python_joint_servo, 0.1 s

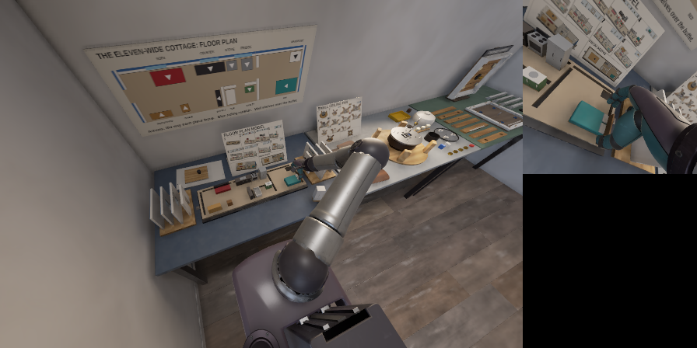R joints 59 72 29 81 23 4 -76, 562 -319 106, 0 -1 -100, 100 -5 1, 67, tips 15 5 124, 23 88 125, 7 88 125, -10 40 66, -21 39 59. Torso joints 882. Base. Camera 14 124 944, 58 -22 -78, -36 -93 0
arm.servo_j([1.035, 1.257, 0.498, 1.422, 0.407, 0.072, -1.333])
arm.gripper.move(0.067)
arm.move_thumb(0.015, 0.005, 0.124)
arm.move_index(0.023, 0.088, 0.125)
arm.move_middle(0.007, 0.088, 0.125)
arm.move_ring(-0.010, 0.040, 0.066)
arm.move_little(-0.021, 0.039, 0.059)
torso.move(0.882)
base.move(0.000, 0.000, 0.000)

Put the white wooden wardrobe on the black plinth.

arm.servo_j([1.185, 1.158, 0.528, 1.574, 0.417, 0.022, -1.311])
arm.move_thumb(0.015, 0.006, 0.124)
